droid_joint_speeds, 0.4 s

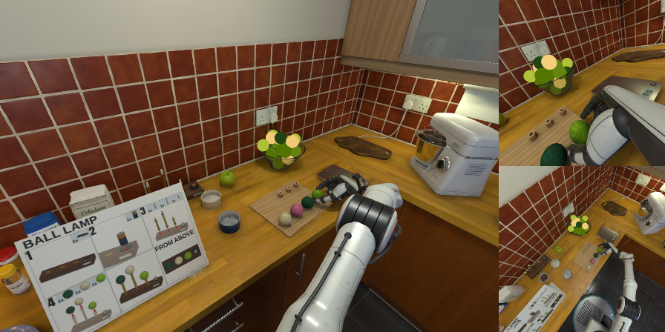R joints 82 61 59 53 69 -63, 417 -701 956, 68 41 -61, 51 -86 0, 42, tips 21 22 177, 21 110 178, 9 62 106, -14 57 94, -30 55 85. Torso joints 543. Base. Head -42 32. Camera 7 93 1631, 63 -57 -53, -67 -74 0

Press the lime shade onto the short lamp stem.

[0.00, 0.00, 0.01, 0.00, 0.00, 0.00, 0.75, 0.000, 0.015, 0.000, -0.001, -0.011, 0.000, 0.000, 0.000, 0.000, 0.000, 0.000, 0.000, 0.000, 0.000, 0.000, 0.000, 0.000, 0.000, 0.000, 0.00, 0.00]
